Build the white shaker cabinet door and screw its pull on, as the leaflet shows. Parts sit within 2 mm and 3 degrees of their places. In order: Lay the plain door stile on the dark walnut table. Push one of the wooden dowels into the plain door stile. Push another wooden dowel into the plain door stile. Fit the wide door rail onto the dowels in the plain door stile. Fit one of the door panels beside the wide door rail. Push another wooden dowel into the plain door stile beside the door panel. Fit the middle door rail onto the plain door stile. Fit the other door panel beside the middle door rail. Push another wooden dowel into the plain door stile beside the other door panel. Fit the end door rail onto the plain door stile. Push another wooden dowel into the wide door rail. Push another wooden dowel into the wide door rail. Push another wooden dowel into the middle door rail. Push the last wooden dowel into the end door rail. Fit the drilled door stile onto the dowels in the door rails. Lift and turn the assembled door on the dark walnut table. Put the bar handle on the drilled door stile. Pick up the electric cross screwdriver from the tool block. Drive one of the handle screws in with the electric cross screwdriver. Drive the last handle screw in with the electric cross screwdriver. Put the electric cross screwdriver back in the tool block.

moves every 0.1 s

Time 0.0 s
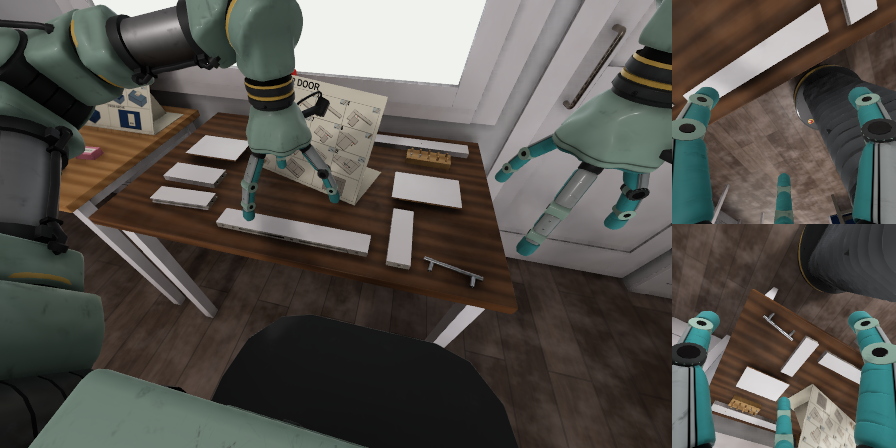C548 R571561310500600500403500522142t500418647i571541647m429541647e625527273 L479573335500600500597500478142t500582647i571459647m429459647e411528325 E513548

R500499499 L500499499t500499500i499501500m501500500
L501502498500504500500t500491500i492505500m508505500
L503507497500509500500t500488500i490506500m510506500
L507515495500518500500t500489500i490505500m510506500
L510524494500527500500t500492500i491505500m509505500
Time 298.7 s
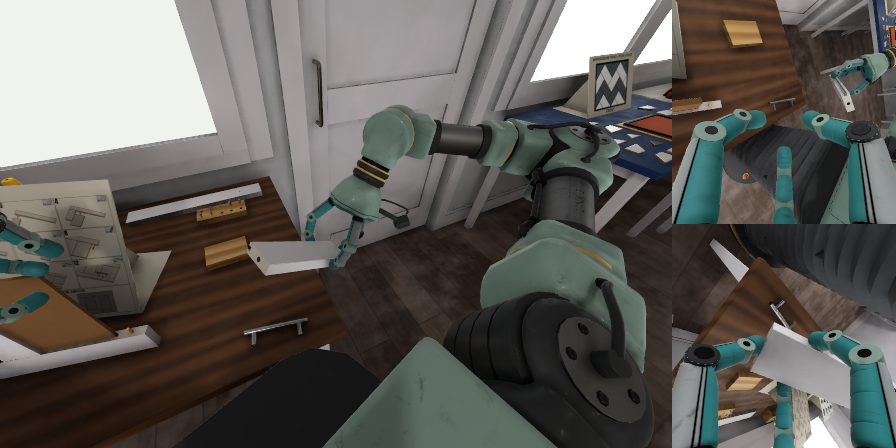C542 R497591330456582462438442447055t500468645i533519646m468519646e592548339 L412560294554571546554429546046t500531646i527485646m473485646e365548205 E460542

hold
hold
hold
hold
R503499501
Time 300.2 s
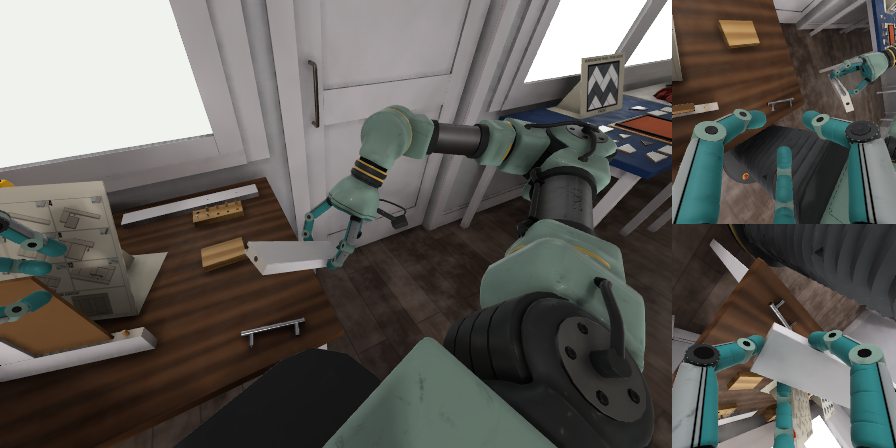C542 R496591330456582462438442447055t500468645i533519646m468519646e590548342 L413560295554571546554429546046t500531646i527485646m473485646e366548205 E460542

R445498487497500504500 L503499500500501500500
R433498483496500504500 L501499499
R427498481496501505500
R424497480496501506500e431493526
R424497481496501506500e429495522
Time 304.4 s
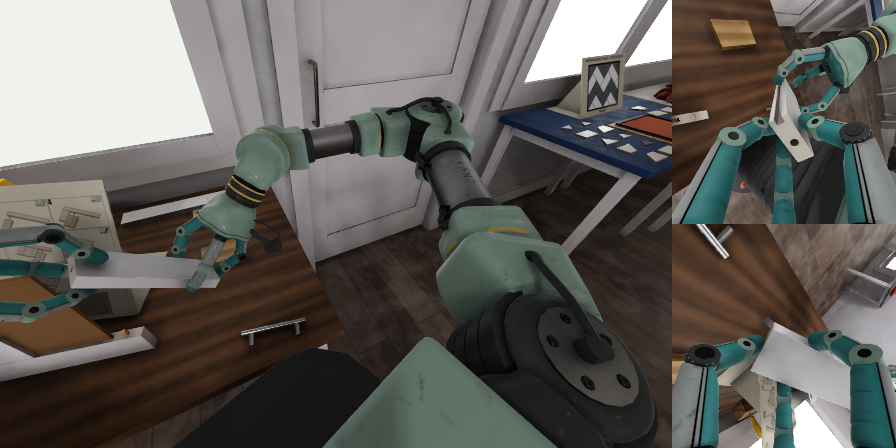C542 R440589317446571454446429454055t500468646i533519646m468519646e541543357 L419567299554569548553428544019t500526647i510493648m488493647e366552208 E460542

Li494504499m504503500
Li494504499m500501500
Li496503499m501501500
Lt500490496i490507492m511507493
Lt500481492i480513483m522513485
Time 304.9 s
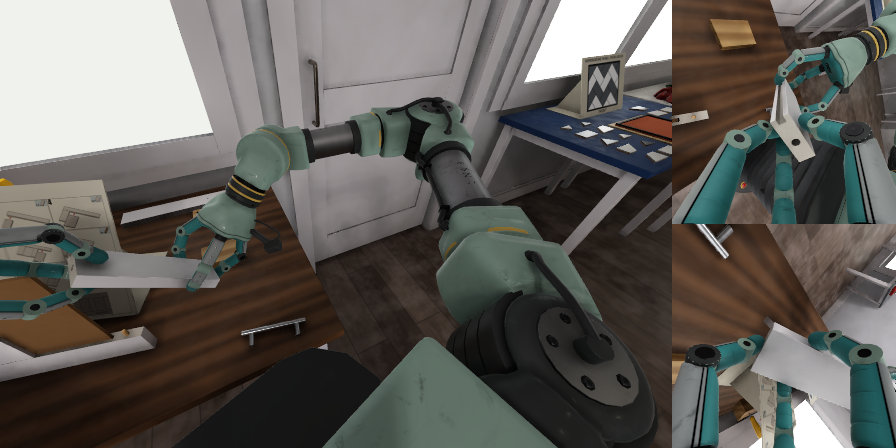C542 R440589317446571454446429455055t500468646i533519646m468519646e541544357 L419567299554569548553428544012t500526646i505495646m492495646e366552208 E460542

Lt500475488i474517476m527516478
Li476516479m524515481
Lm524515480
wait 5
Rt500503499i484494495m516494495
Rt500499500i499500500m501500500
Rt500498500i501501500m499501500
Rt500497500i502502500m498502500 Li477516481
Rt500497500i502502500m498502500
Rt500490500i506504500m494504500
Rt500485501i511507500m488507500
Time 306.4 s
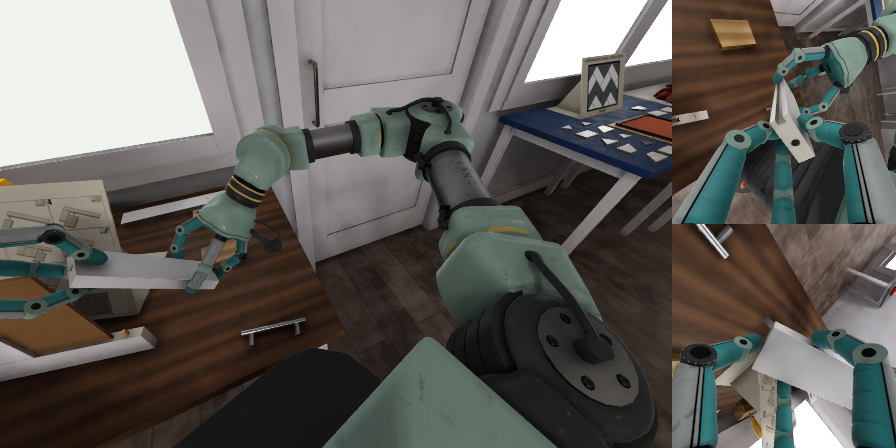C542 R440589317446571454446429455066t500463646i537521646m463521646e541544357 L419567299554569548553428544010t500524646i504495645m494495645e366552208 E460542

Rt500487501i508505500m491505500 Li476516478
Ri503502500m496502500
Rt500497500
hold
Rt500499500
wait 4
R503496501
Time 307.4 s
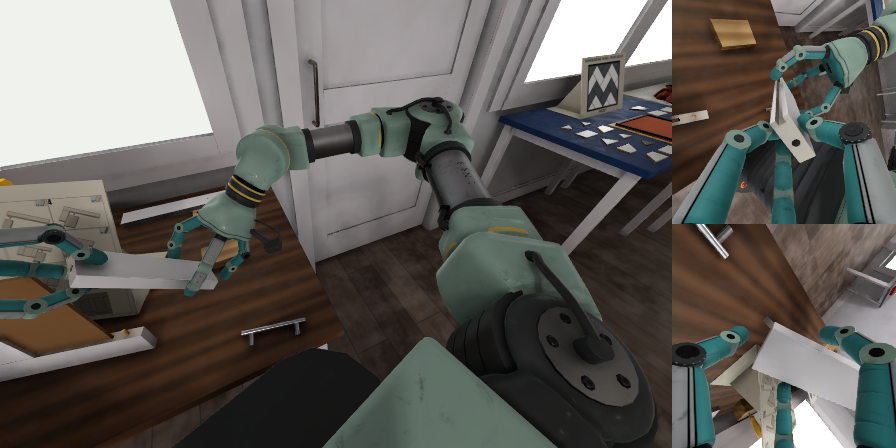C542 R440589317446571454446429455086t500449647i544526646m455526646e541544357 L419567299554569548553428544009t500524646i504495645m494495645e366552209 E460542

R506491504
R514483510
R523473517501500500500
R540474521502500499500
R560483521503500497500
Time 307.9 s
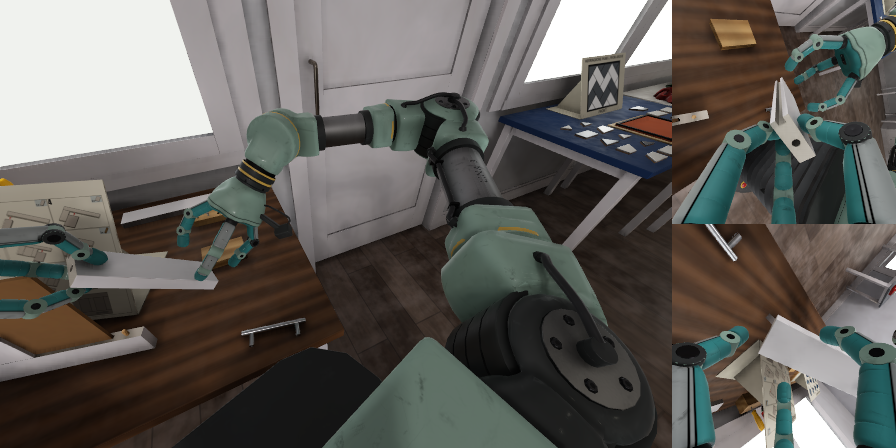C542 R446583322446571455446430454086t500449647i544526646m455526646e548541357 L419567299554569548553428544009t500524646i504495645m494495645e366552208 E460542

R577497517504500495500 L501498499498498500500
R587509514505500493500 L500497500494495500500
R590516512506500492500 L498496502488491501500
R591519511506500492500 L495495503482486502500
R582518510505500493500 L494494504477481503500
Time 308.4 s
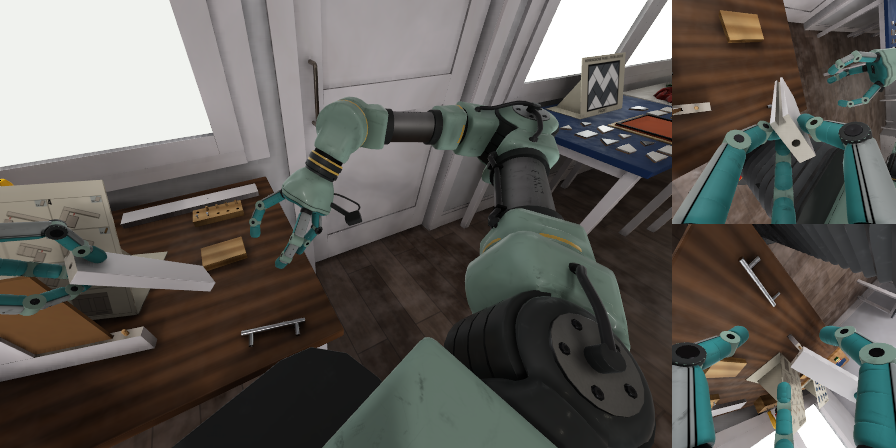C542 R478586329452578460440437450086t500449647i544526646m455526646e577544349 L418567299550574545550433555009t500524646i504495645m494495645e367548211 E460542

R569515507504499494500 L493495504475478504500
R548511504503499495500 L493495505474476505500
R527506502 L492496505475474506500
L491496505476473508500
L491497505477472509500
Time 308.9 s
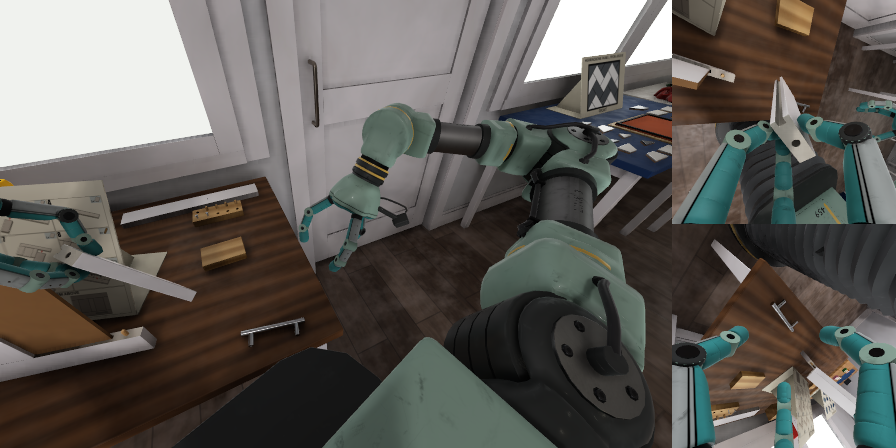C542 R497590331456582463437442447086t500449647i544526646m455526646e592549341 L415566301533590529530461587009t500524646i504495645m494495645e371534221 E460542

L492498505478472510500
L493499504479472511500
L494502504481472512500
L493506504482472513500
L493508504485474512500
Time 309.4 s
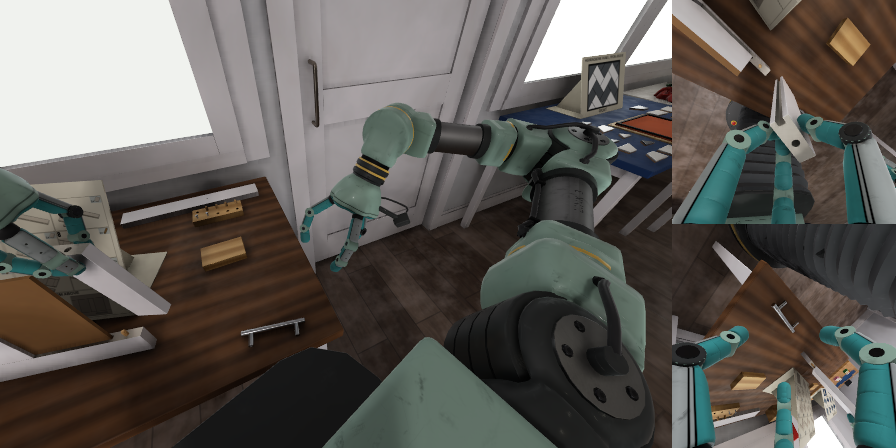C542 R497591331457582463437443447086t500449647i544526646m455526646e592548341 L411567303511599510497490599009t500524646i504495645m494495645e379522232 E460542

L494509503488478510500
L496506502493485508500
L498504500496492505500
hold
hold
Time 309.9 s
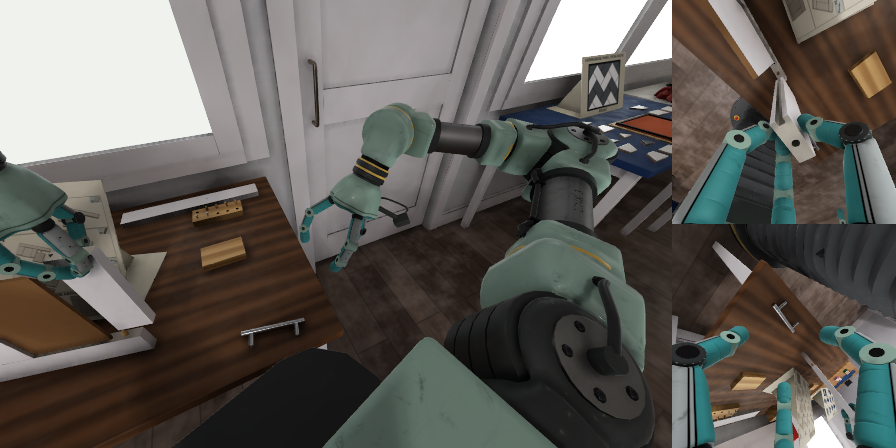C542 R497591331457582463437443447086t500449647i544526646m455526646e592548341 L409570304500600500477500597009t500524646i504495645m494495645e383519238 E460542

hold
hold
E508499
E531498
E564497
E599495
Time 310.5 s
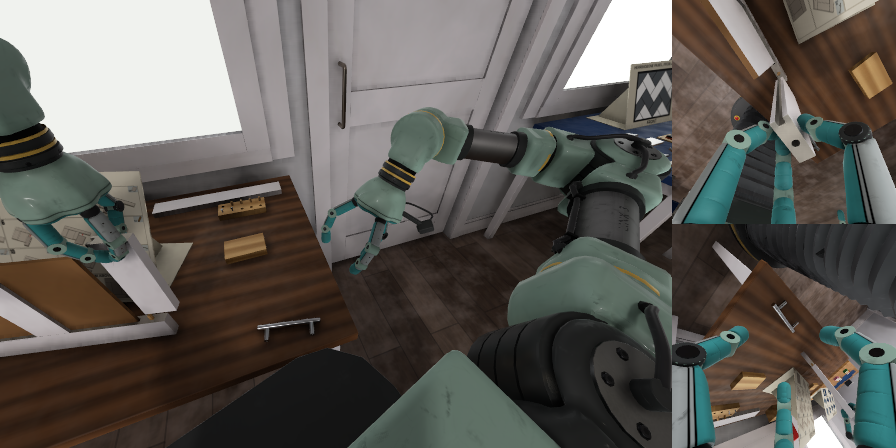C542 R511591330452582469430443457086t500449647i544526646m455526646e606549327 L421570316500600500491500600009t500524646i504495645m494495645e386519255 E468541

E625494
E637493
E633494
Li477516479m523515480 E612495
E578496
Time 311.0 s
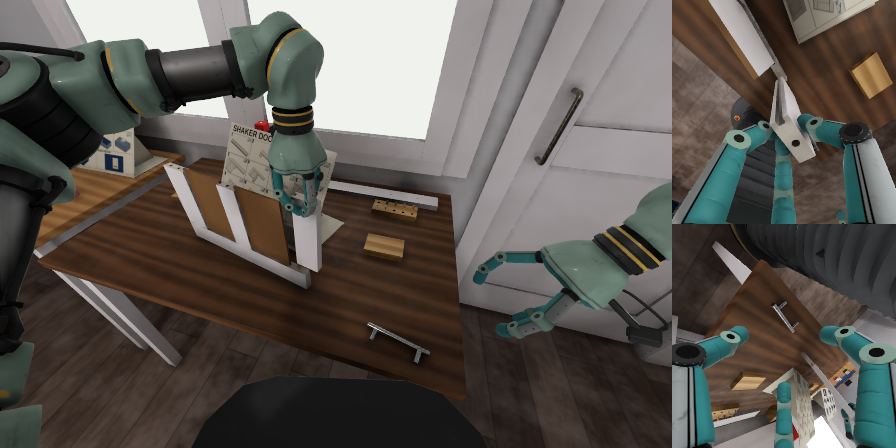C540 R567591306443582502418443503086t500449647i544526646m455526646e643549249 L484571345500600500549500587009t500524646i504495645m494495645e421520314 E502540

Li478516479m522515480
hold
Li479516479m521515480
Li480516479
Lm520515480
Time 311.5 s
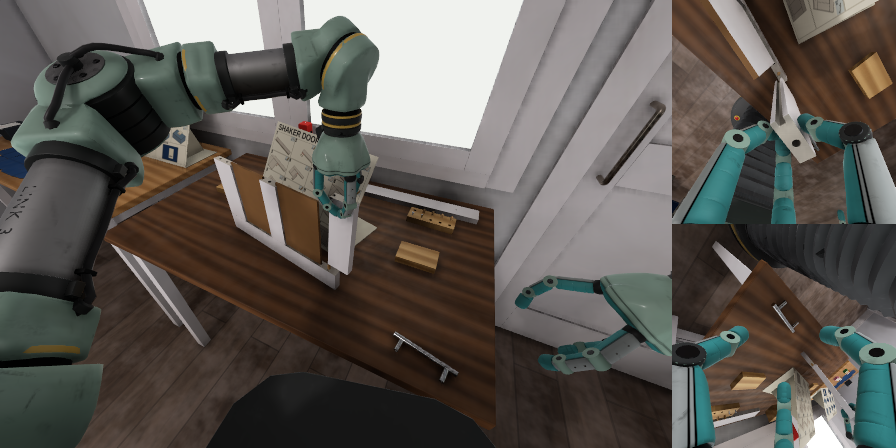C539 R578592295444582510419443516086t500449647i544526646m455526646e645549227 L502571346500600500561500579010t500525646i504495644m494495644e435520325 E511539

Li481516480
Lm519515481
L497499500m520515482
L493501502501500499500i479516481m521515482
L489505504502500498500
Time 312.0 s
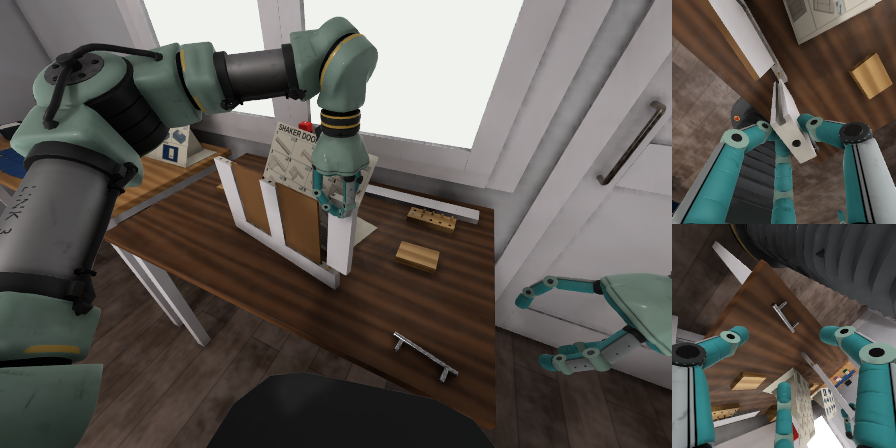C539 R578592295444582510419443516086t500449647i544526646m455526646e645549227 L501571347500600500561500579010t500524646i504495644m493495643e434520325 E511539

L484508507503500498500i478516481m522515482
L483509507503501498500
L485507506503501499500
L489504504m523515482
Li477516480
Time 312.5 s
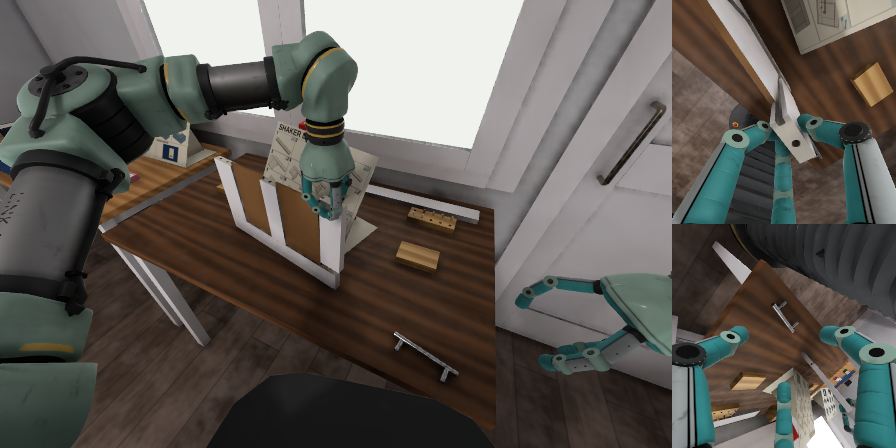C539 R578591295444582510419443516086t500449647i544526646m455526646e645549227 L496575349502600504562496578010t500524646i504495644m494495644e428523325 E511539

hold
L498499499m523515481
Li476516480m524515481
hold
hold
L498499499500500499500
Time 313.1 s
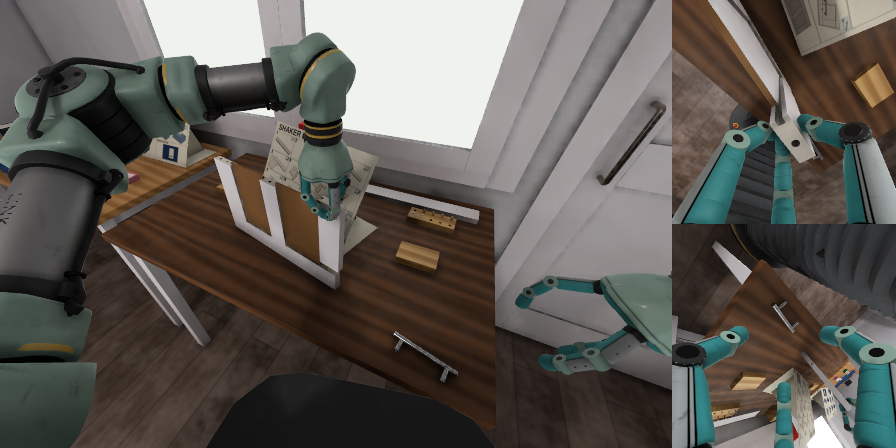C539 R578591295444582510419443516086t500449647i544526646m455526646e645549227 L495575349502600504562496578009t500524646i504495645m494495644e428523325 E511539

hold
L497499500
L497499500500499499500
L496498500
L496498500
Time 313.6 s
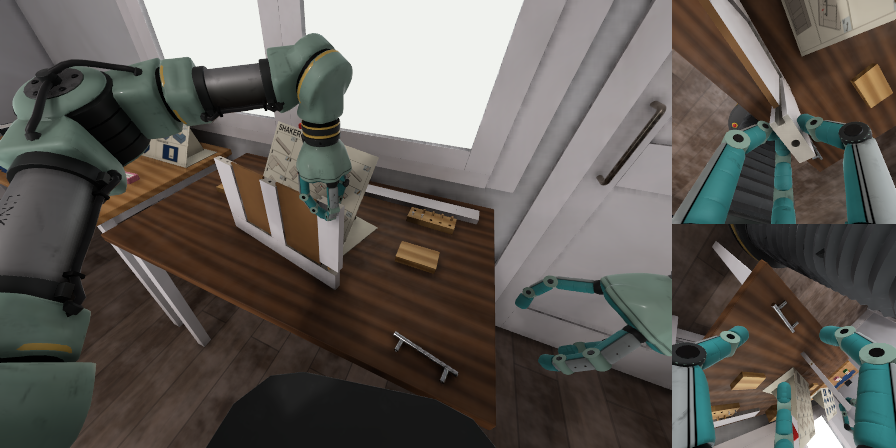C539 R578591295444582510419443516086t500449647i544526646m455526646e645549227 L495575350503600504562495579009t500524646i504495645m494495644e427524325 E511539

L497498501
hold
L498499501
hold
L499499500
L499498500
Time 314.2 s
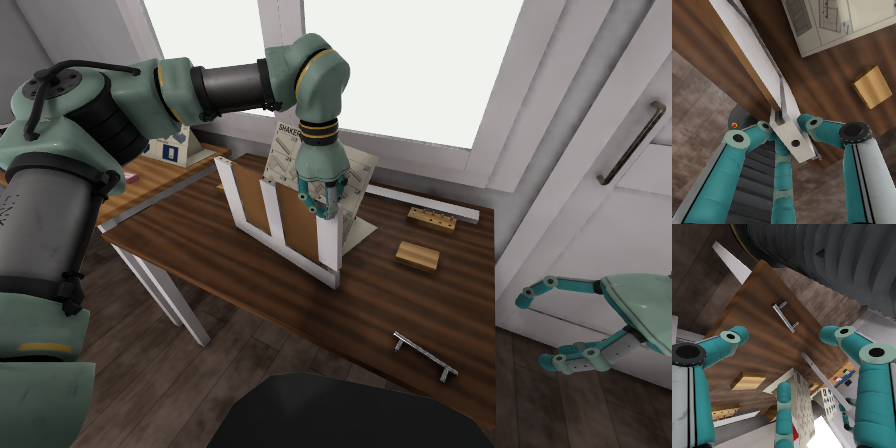C539 R578592295444582510419443516086t500449647i544526646m455526646e645549227 L494575350503600504561495579009t500524646i504495645m494495644e426524325 E511539

L498498500
L497498500
L496498500500500499500
L495498501500500498500
L495498501
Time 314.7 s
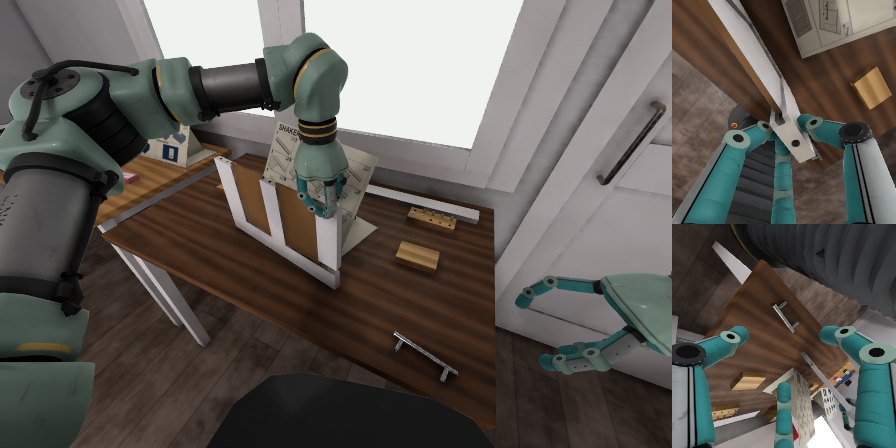C539 R578592295444582510419443516086t500449647i544526646m455526646e645549227 L494575351503600504561495579009t500524646i504495645m494495644e426524325 E511539

L495498501
L497498501499500499500
hold
hold
L499499499
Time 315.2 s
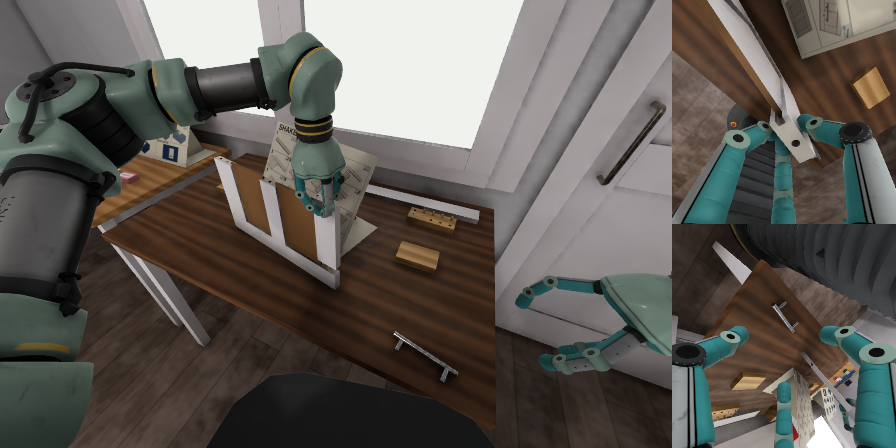C539 R578591295444582510419443516086t500449647i544526646m455526646e645549227 L493575352505600503561495579009t500524646i504495645m494495644e425524325 E511539

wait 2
L498499499
L498500499500501500500
hold
L499501499
L499501499
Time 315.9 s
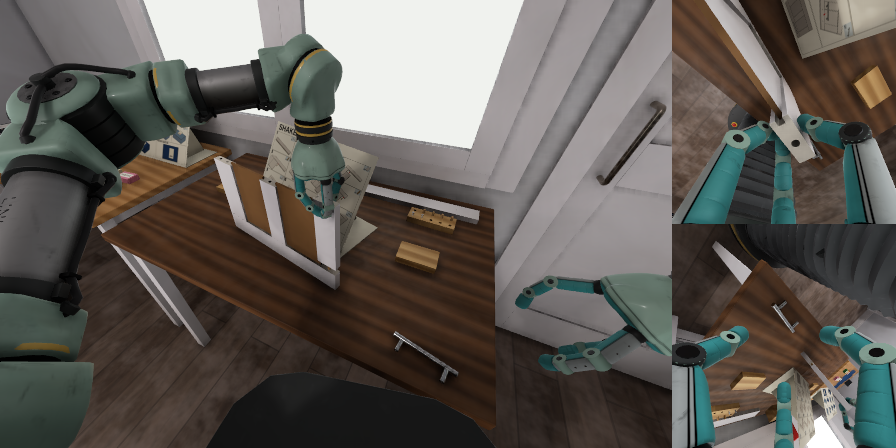C539 R578591295444582510419443516086t500449647i544526646m455526646e645549227 L493576352505600502562495578009t500524646i504495645m494495644e425524325 E511539

L499502499
L499502499
L499502499
L499502499
L499502499
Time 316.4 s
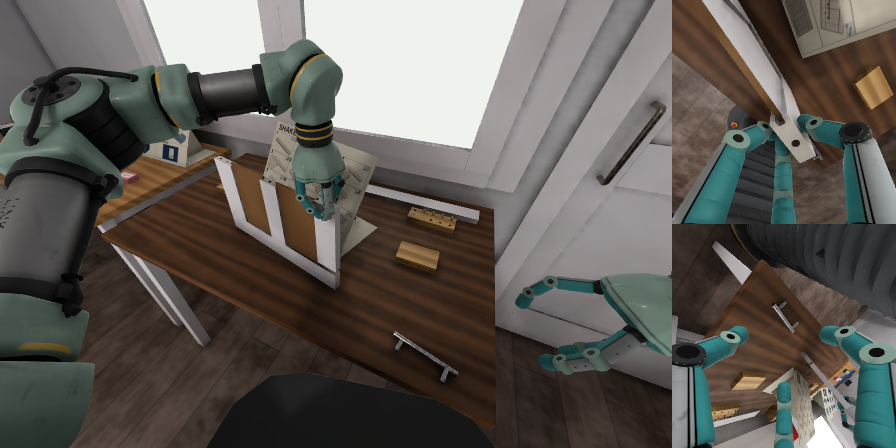C539 R578591295444582510419443516086t500449647i544526646m455526646e645549227 L493577352505600502562495578009t500524646i504495645m494495644e425525325 E511539

hold
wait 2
L498503499
L498506499
L498508499
L499509499
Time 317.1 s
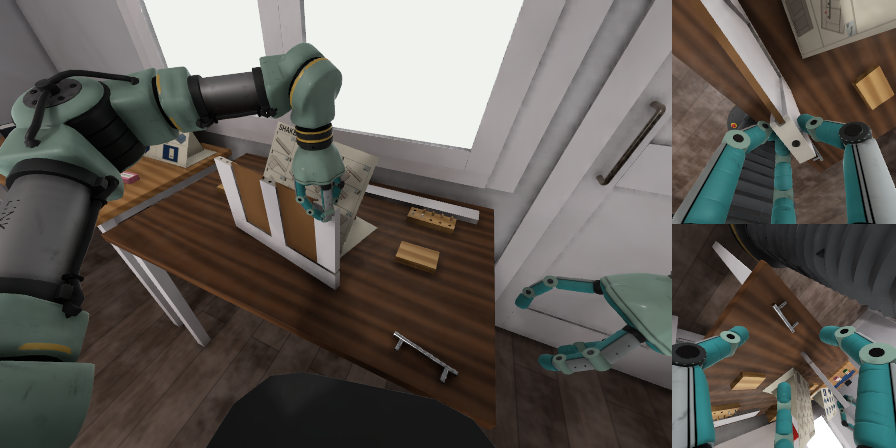C539 R578592295444582510419443516086t500449647i544526646m455526646e645549228 L493578352505600503562495578009t500524646i504495645m494495644e424526325 E511539

L499511499
L499512499
L498514499
L498515499
L498517499499501501500
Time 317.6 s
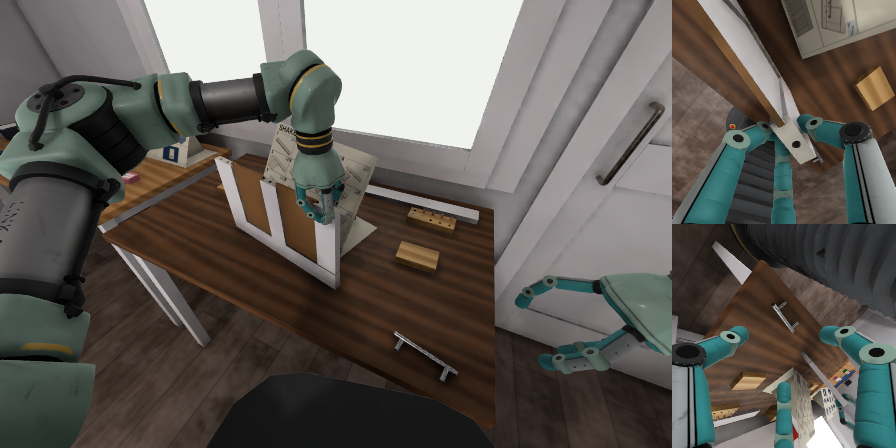C539 R578592295444582511419443516086t500449647i544526646m455526646e645550228 L493580352505600504562494578009t500524645i504495645m494495644e424527326 E511539

L498518499
L498519499
R499499500 L498520499
Lt500478490
L498515499
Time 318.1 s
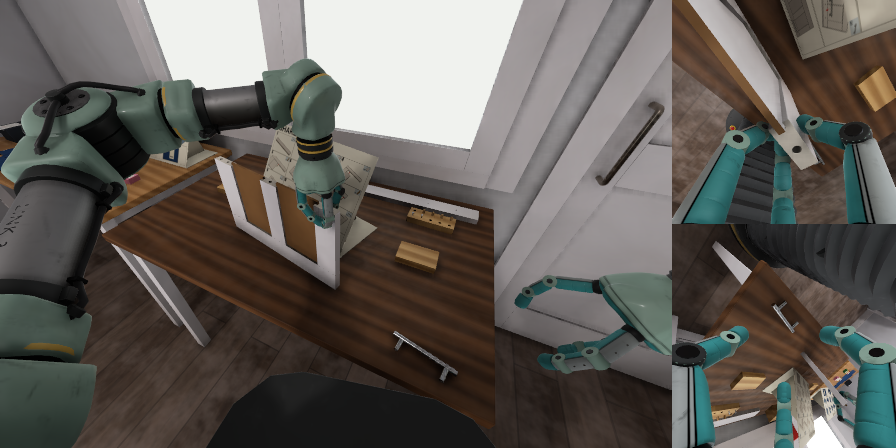C539 R578592296444582511419443516086t500449647i544526646m455526646e645550229 L493582352505600504562494578009t500523645i504494645m494494644e424529327 E511539

hold
hold
hold
R510500497500500498500t500508500i493496500m507496500 L498506499t500489496i487509491m513509492
R523502492500499496500t500512500i490494500m510494500 L498497499499500501500t500500499i499500500m501500500
R544504486500498493500t500512500i490494500m510494500 L498480499t500501500i501499500m499499500
